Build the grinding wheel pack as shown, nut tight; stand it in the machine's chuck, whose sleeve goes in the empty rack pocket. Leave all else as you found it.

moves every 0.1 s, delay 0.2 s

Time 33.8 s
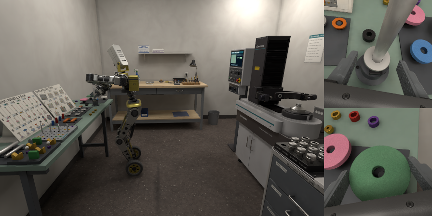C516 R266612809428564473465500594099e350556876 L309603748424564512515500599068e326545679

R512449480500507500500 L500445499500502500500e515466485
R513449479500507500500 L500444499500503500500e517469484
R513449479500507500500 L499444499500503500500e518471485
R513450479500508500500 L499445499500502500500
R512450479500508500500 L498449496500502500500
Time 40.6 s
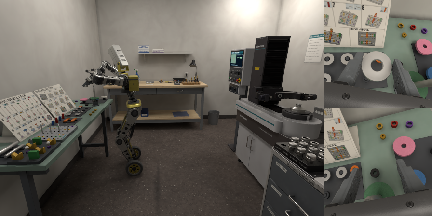C516 R285574758431573497495499600062e318522831 L297570716425565513517500599050e354542639

R452519520500496498500e501520522 L508501554500495500500e456482559
R452519520500496498500e500520518 L507501552500495500500
R452519521500495498500e500519514 L507502549500496500500
R452520521500495498500e499517510 L506503536500497500500
R452519520500496498500 L504505522500498500500
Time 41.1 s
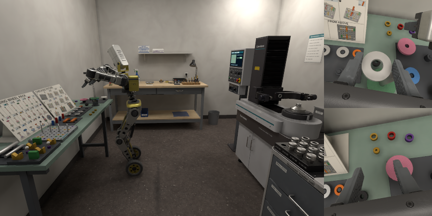C516 R260585770435576492487499599052e318533842 L301570744424564505507501600050e332533670

R453519519500496498500 L501505509
R453520518500495498500
R456525514500495498500 L500501500
R461531507500496498500
R466539499500496498500 L500500500
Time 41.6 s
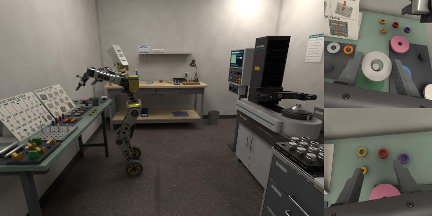C516 R235596780439579487479499598052e315542841 L302572750423564503505501600050e330533677

R471544493500496498500
R475544490500496499500
R479539490500496499500
R486527492
R493514495
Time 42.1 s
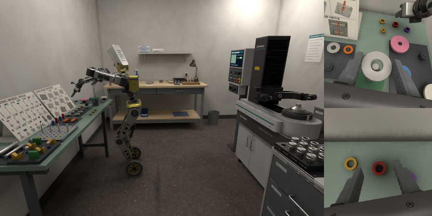C516 R220617779444581483471500596052e308556829 L302572750424564503505501600050e330533677

R498505497500500500500
hold
R500501498
hold
R500501500
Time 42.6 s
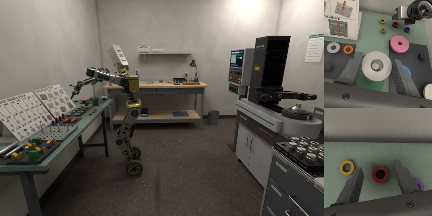C516 R218621777444581483471500596052e307558826 L302572750423564504505501600050e330533677

R500506500 L500503500
R500512499 L500507500
R501520498500499500500 L500514500
R501524499 L500521499
R501521499e499508494 L499530500
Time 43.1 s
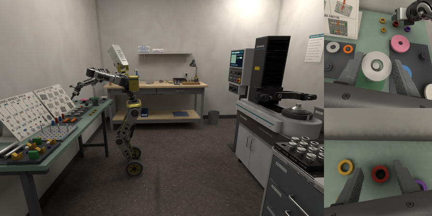C516 R218626777444581483470500596052e307561825 L302575750424564504505501600050e329535677

R500513500 L500538500
R500505500 L501545500
R500502500500500500460 L500549500
R500500500500500500460 L500547500
R500500500500500500467 L501540500e496520504
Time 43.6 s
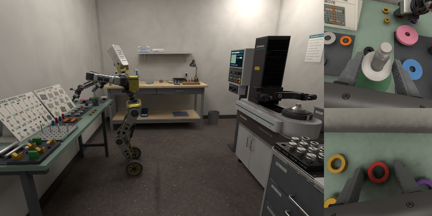C516 R218632777444581483470500595033e307564823 L301596749423564503505501600050e326546679

L501527500e498512505
L500515500
L500507500
L500502500500500500518
hold
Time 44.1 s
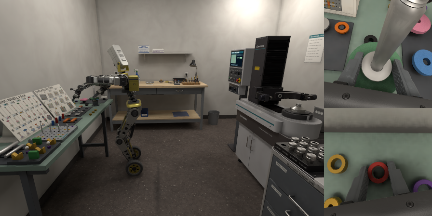C516 R218632777444581483470500595033e307564823 L301609749423564504505501600050e325553681

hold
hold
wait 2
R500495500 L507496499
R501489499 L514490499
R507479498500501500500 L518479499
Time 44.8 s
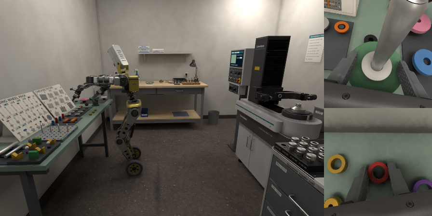C516 R218632777444581483470500595033e307563823 L303608749423564504505501600068e325553681

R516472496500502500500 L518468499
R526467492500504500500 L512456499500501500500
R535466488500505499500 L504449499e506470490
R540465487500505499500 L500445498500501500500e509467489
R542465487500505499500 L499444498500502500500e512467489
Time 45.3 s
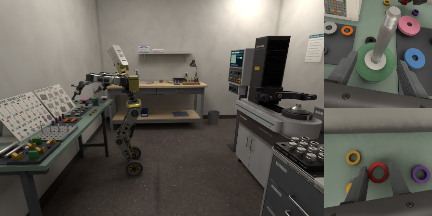C516 R231615773443581486476500597034e309552831 L309587748423564505507501600068e326543679

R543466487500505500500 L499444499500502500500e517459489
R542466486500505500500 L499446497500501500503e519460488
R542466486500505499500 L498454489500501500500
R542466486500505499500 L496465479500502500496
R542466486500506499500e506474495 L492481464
